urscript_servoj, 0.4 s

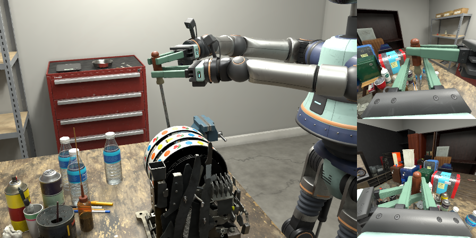R joints 97 12 -84 63 -149 25 67, 725 51 1332, 86 51 -5, 50 -86 -12, 22. L joints 100 30 -96 75 -142 13 62, 719 53 1300, 84 -54 -8, -54 -84 3, 36. Torso joints 433. Camera 941 1044 1540, -25 -90 -35, -96 28 -2
servoj([1.6896, 0.2094, -1.4722, 1.1075, -2.5921, 0.4323, 1.1683]) # right
rq_move(185) # right
servoj([1.7505, 0.5231, -1.6688, 1.3046, -2.4719, 0.2323, 1.0853]) # left
rq_move(141) # left
set_torso([0.433])

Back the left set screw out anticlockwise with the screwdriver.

servoj([1.7777, 0.2303, -1.6881, 1.0293, -2.2661, 0.1332, 1.0317]) # right
rq_move(255) # right
servoj([1.9699, 0.4490, -2.1098, 1.1661, -2.1973, -0.1746, 1.1368]) # left
